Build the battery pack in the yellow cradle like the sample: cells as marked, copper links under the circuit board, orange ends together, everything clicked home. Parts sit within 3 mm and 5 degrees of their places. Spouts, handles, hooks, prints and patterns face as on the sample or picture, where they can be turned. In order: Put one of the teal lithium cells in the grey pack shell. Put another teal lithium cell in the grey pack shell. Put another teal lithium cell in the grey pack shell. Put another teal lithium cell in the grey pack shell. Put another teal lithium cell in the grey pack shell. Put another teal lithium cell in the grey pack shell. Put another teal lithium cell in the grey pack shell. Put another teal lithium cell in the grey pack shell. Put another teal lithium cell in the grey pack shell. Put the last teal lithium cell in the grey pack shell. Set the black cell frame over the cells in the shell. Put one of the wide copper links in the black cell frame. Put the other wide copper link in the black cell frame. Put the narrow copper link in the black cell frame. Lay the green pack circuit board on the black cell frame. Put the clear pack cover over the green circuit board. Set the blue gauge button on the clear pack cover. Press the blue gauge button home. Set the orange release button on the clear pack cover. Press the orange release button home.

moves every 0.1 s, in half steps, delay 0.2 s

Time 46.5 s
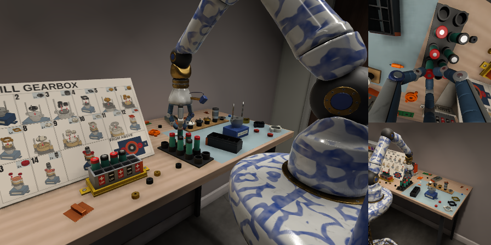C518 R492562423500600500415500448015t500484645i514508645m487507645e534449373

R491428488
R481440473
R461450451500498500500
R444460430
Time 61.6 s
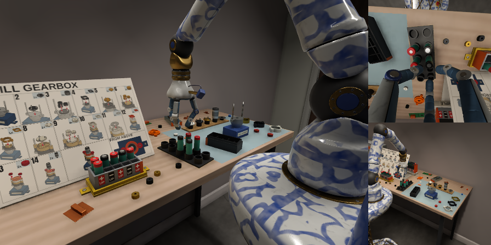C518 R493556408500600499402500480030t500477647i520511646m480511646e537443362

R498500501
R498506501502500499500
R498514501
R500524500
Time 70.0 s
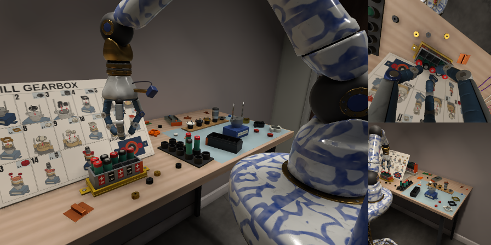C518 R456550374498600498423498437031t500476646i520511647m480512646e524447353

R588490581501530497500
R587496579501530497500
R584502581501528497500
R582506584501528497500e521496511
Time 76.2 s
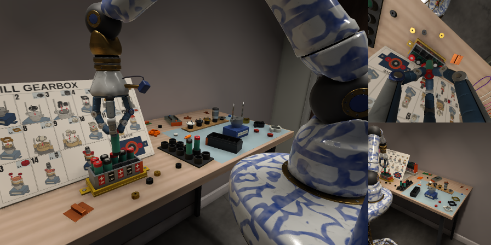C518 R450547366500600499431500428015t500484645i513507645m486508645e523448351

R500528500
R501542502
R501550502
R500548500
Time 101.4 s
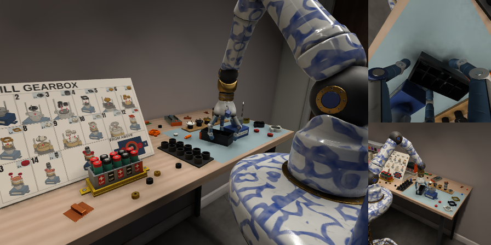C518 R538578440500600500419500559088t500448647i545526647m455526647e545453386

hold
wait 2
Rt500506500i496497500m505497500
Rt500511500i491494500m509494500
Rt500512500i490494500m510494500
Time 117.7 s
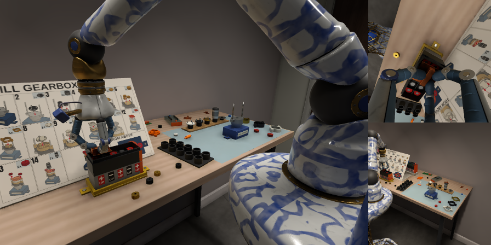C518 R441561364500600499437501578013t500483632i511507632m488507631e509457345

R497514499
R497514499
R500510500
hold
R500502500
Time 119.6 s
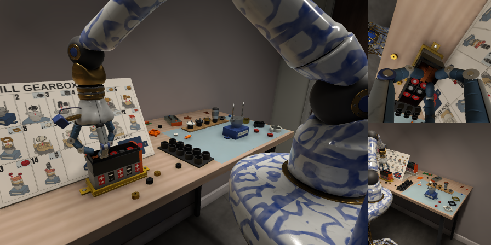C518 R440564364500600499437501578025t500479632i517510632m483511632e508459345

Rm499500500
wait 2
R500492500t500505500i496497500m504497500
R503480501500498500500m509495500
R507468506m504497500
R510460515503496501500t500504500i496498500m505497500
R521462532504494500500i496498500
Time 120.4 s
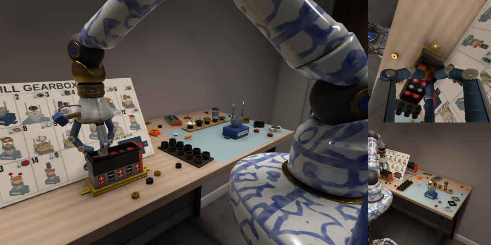C518 R440562364500600499437501577018t500483632i515509632m485509633e509458345

R535468551506490500500t500504500i496498500
R551478570511486500500t500501500i498499499m502499499
R562484581513484501500t500504497i494497496m507496495
R561490579511484500500t500501499i498499499m502499499
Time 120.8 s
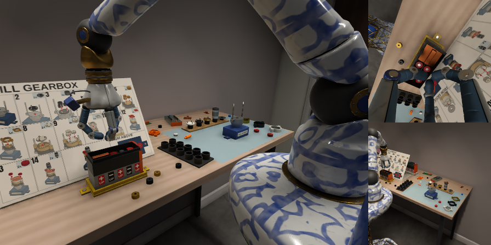C518 R445554371499600502433498574009t500487632i511506632m490506633e515453347

R557494574511486500500t500504498i495497497m505497497
R546496561508490499500t500500502i502501502m497502502
R535496546506492500500t500499502
R523498532
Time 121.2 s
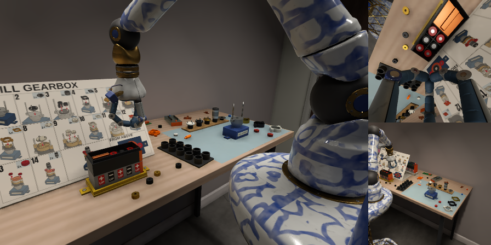C518 R458551388498599511425491565002t500490631i508504631m493504631e523447350

R514498520502498499500
hold
R501500504
R500500500
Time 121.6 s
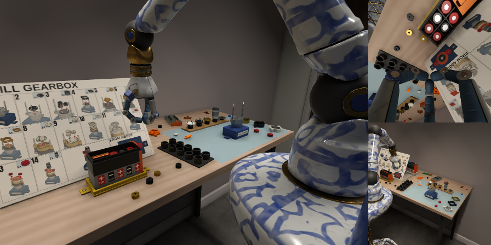C518 R464551396497599513422490562006t500489633i509505632m491505632e526446352

hold
hold
B503494500
B508484500
B514473500
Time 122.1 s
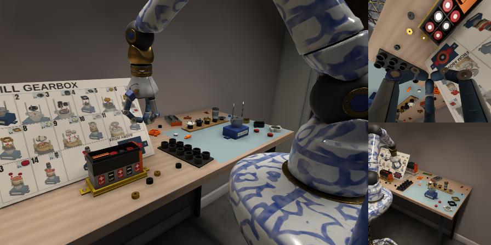C518 R464551396498599513422490562006t500489633i509505632m490505632e526446352

B520463500
B524454500
B527448500
B528445499
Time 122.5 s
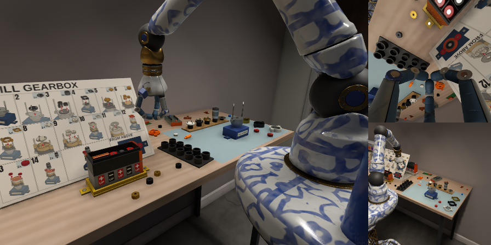C518 R472551408498599514422490562006t500489633i509505632m490505632e532446363

B529445499
B528446500
B526449500
B523455500
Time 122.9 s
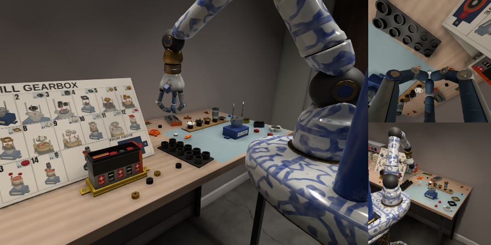C518 R486551432498599513422490562006t500489633i509505632m490505632e546446385

B519464500
B514474500
B508485500
hold
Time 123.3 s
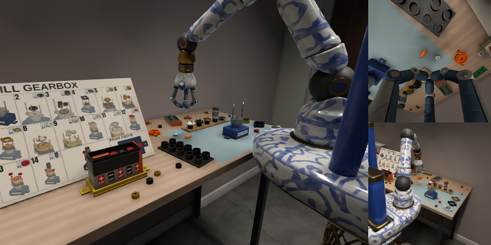C518 R497551450498599513422490562006t500489633i509505632m490505632e558446404

hold
R499500498
hold
hold
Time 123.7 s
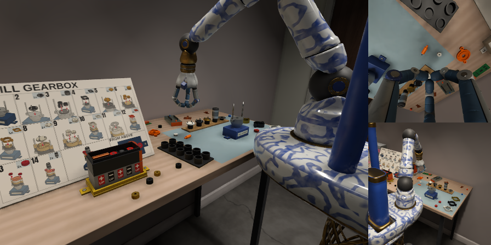C518 R498551451498599513422490562006t500489633i509505632m490505632e560446408

hold
R499502509
R501504523
R504508542502498499500
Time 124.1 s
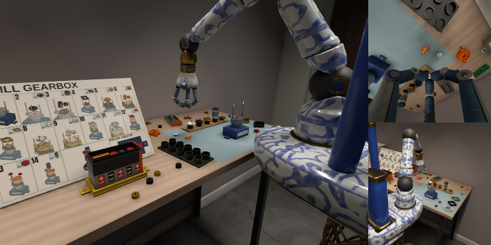C518 R498551452498599513422490562006t500489633i509505632m490505632e560446408

R504510559504494500500
R506514581504492500500
R507518600506492500500
R510522612508490499500
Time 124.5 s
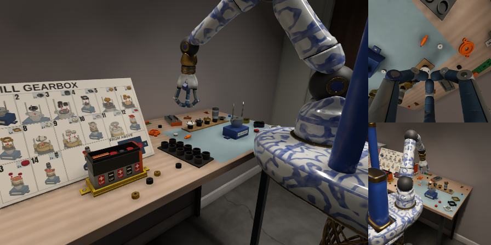C518 R499553462497599515420489559006t500489633i509505632m490505632e558448412

R511520616511488500500
R510520619511488500500
R507520620511486500500
R501520618513486499500
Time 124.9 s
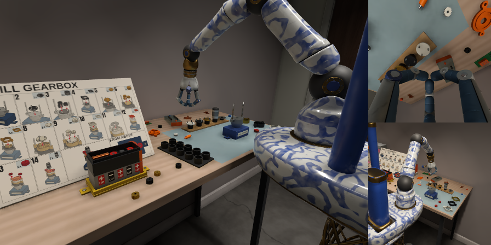C518 R501558487497598520416487552006t500489633i509505632m490505632e555454423

R499522618513486499500
R497524617513488499500
R494526616510490498500
R493532608510490498500
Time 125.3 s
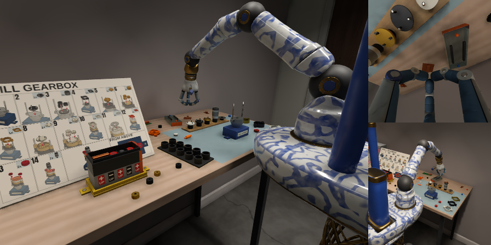C518 R502563513496596527411484542006t500489633i509505632m490505632e553466437

R494538595509490501500
R496542571507494502500
R495544547506496500500
R495536521
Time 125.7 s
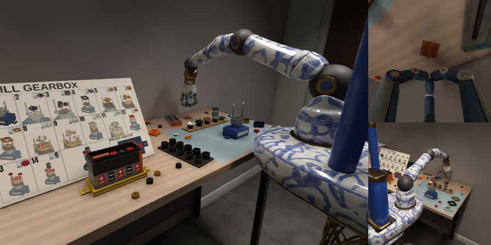C518 R501570535495595532408483535006t500489633i509505632m490505632e552485451

R496524506
R498510501
hold
hold
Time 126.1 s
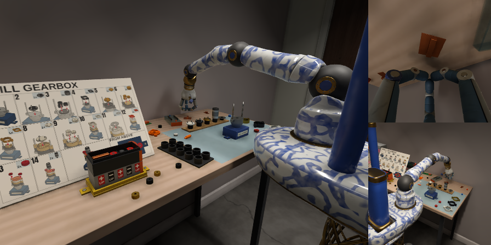C518 R501577539495594533407483533006t500489633i509505632m490505632e551496456

hold
R500504500
R497512499
R497520497
R497528497
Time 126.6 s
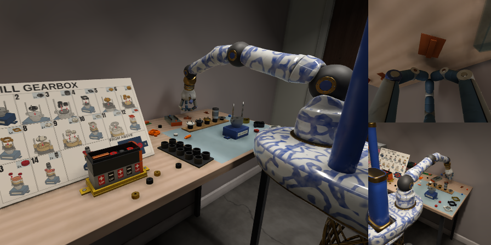C518 R501578539495594534407483533006t500489633i509505632m490505632e551496456

R497530499
R499526498
R500518494
R502508488
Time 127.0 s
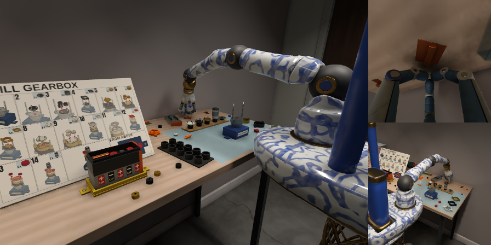C518 R500583539495594534407483534006t500489633i509505632m490505632e550499456

R504502477
R505500470
R506498465
R505498464
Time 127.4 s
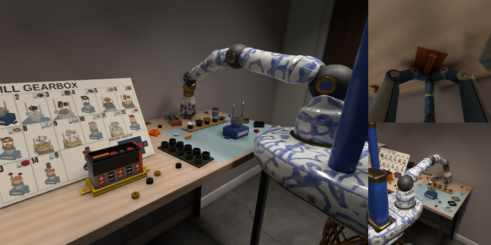C518 R500586536495594534407483533006t500489633i509505632m490505632e549496455

R506500465
R506500465
R506500465
R506498467
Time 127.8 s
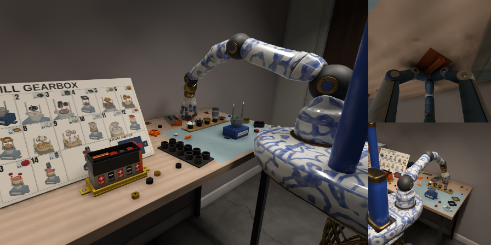C518 R501586529495594534407483534006t500489633i509505632m490505632e549488450

R503500475500498500500
R502498484
R500492496
R501486504
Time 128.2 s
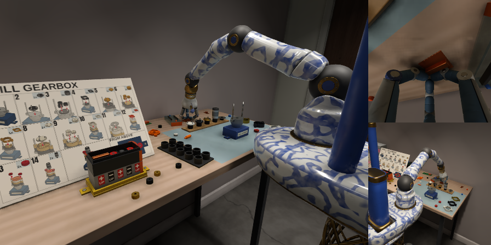C518 R502586522494594534407483533006t500489633i509505632m490505632e548482446

R500478504
R501474502
R500478500
R500486500
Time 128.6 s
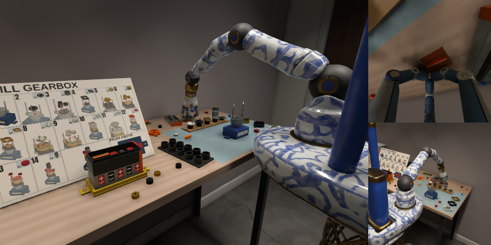C518 R502583522494594534407483533006t500489633i509505632m490505632e549480446

R500494500
R500498500
hold
hold
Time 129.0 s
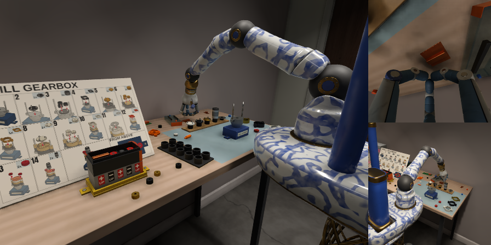C518 R502580522494594534407483533006t500489633i509505632m490505632e549478445

R500488500t500497500i503502500m497502500
R500478500499498498500t500492500i508504500m493504500
R500476496494490496500t500488500i511506500m489506500
R499480492487478490500
R499490486481466486500
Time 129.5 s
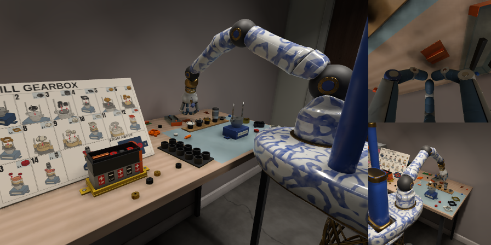C518 R502577522495594534407483532012t500486633i512507632m488507632e550477445

R496500480477458485500
R496506478475452486500t500499500
R496506478474452489500
R497510482477460492500
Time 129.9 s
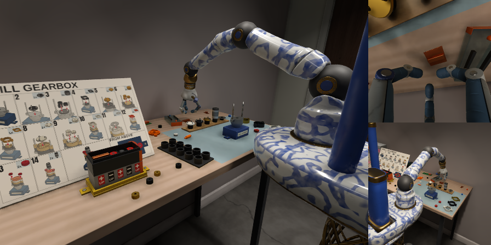C518 R502575518497598520401495511031t500476633i521512632m479512632e553480449

R500516489481468495500
R500518494488480498500
R501516497493490498500
R502508499497496499500
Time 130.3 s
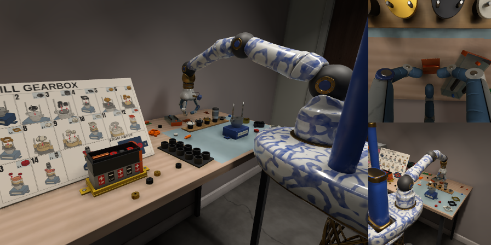C518 R501578514500600503402500480032t500476633i521512632m479512632e554489455

hold
hold
hold
R497508499
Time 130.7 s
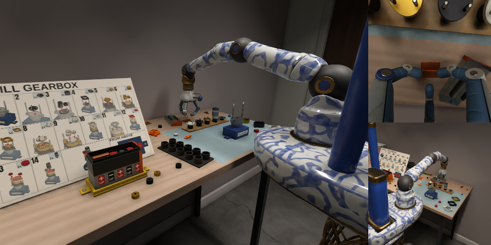C518 R501580514500600500403500475032t500476633i521512632m479512632e554492456

R497518497
R499528496
R499534498
R500528500
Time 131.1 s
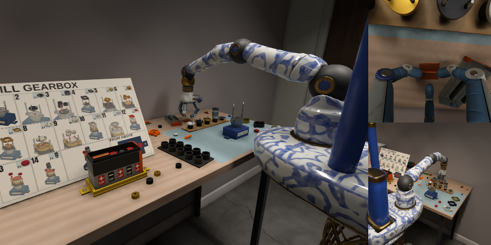C518 R501582513500600500403500475032t500476633i521512632m479512632e553493456

R500516500
R502508499
hold
R500504500
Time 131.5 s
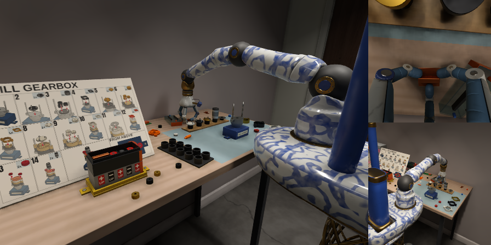C518 R501587513500600500403500475032t500476632i521512632m479512632e553496457

Ri501501501m500501501
hold
R500506500
hold
Ri501501502
Rt500499501
hold
Rm499501502
Rt500502501i499500501m502499501
Rt500508501i493496501m507496501
Rt500507500i494497500m506497500
Rt500501499i497498499m503498499
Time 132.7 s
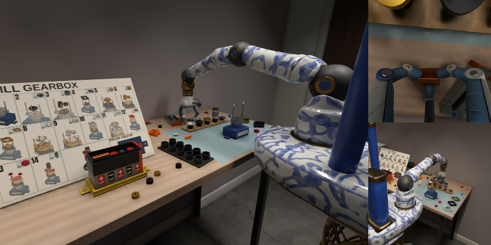C518 R501587513500600500403500476030t500477632i520511632m480511632e553496457

Rt500502498i495498497m504498497
Rt500503498i495497497m505497497
Rm505497497
Rt500504499i495498498
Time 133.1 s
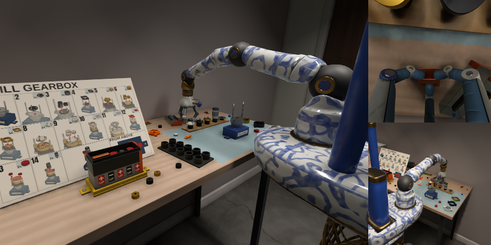C518 R501587513500600500403500475018t500482631i515508631m486508631e553496457

hold
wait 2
R500494500
R500482500
R499464498t500503499i496499499m506496498
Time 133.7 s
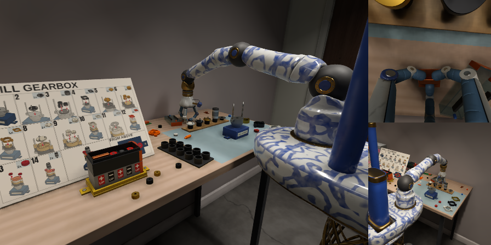C518 R501588513500600500403500476015t500484631i513506630m486509631e553496457

R500450494
R492444475500502500500i496500498m506496497
R483442453
R475446426
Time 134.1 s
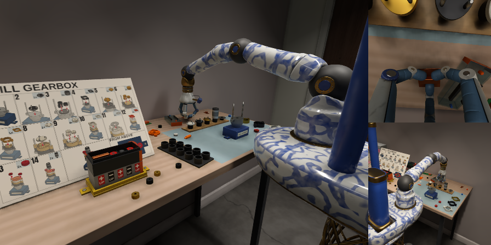C518 R500581512500600500403500476014t500485631i513505631m486508632e553491456

R471454404
R469460390
R472466384500502500500
R475470383
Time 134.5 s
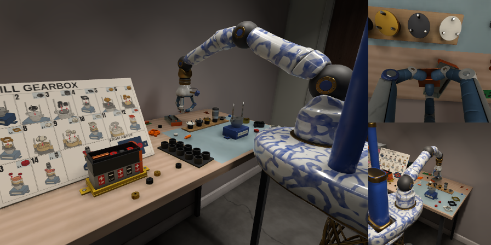C518 R495569498500600500403500477014t500485631i512505630m486508632e553476447

R480472383
R483474382497502499500
R487474380
R487476380498502501500
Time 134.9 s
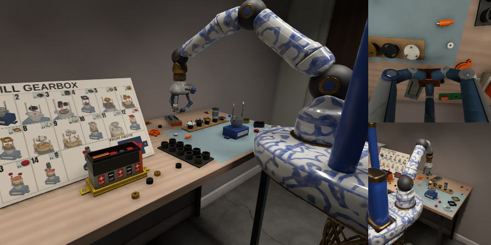C518 R490563472500600501403500478014t500485631i512505630m486508632e553463433

R487476380i495501498
R485478381499502498500e499476438
R481480381e495482439
R475482383497502499500
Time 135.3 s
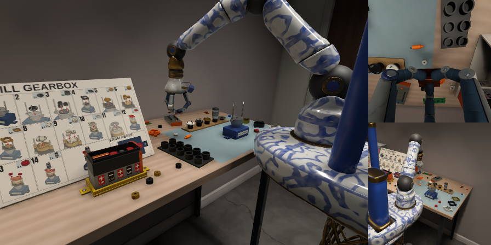C518 R486557446499600501402500479014t500485631i512505630m486508632e554454420

R472484384498502501500i495502498
R463486385500502500500
R455486387500502500500m507496496
R448490391
